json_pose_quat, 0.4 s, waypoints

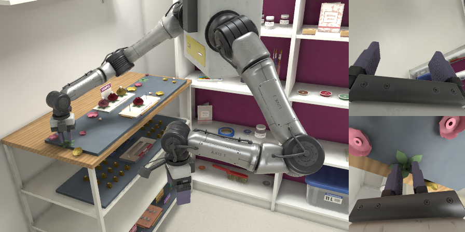R 606 -190 42, 0 0 -100, -100 5 0, 21. L 267 363 112, 0 0 -100, 0 -100 0, 94. Base. Camera 462 1119 742, -22 -87 -45, -96 27 -4
{"right": {"position": [0.606, -0.190, 0.042], "rotation": [0.000, 0.688, -0.726, 0.001], "gripper": 0.021}, "left": {"position": [0.267, 0.363, 0.112], "rotation": [0.000, -1.000, 0.000, 0.000], "gripper": 0.094}, "base": [0.000, 0.000, 0.000]}

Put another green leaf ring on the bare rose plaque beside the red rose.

{"right": {"position": [0.606, -0.190, 0.031]}, "left": {"position": [0.266, 0.363, 0.112]}}
